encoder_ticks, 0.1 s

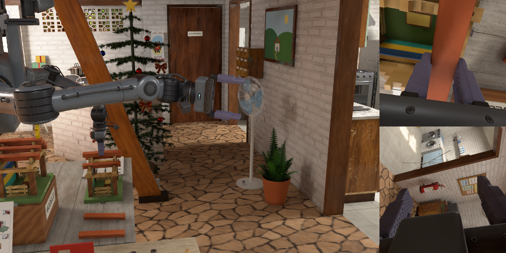R joints 96 63 -93 80 -14 -46 15, 754 -559 1498, 87 -49 -10, 3 -14 99, 94. L joints 79 74 -106 100 -65 -7 -72, 393 465 1055, 0 0 -100, -11 -99 0, 33. Torso joints 653. Base. Camera 347 -1550 1692, 25 94 -25, 97 -26 -1
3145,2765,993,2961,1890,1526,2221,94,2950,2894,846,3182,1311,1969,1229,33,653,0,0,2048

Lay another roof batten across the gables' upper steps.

3145,2765,993,2961,1890,1525,2221,94,2974,2929,866,3127,1272,2004,1151,0,653,0,0,2048
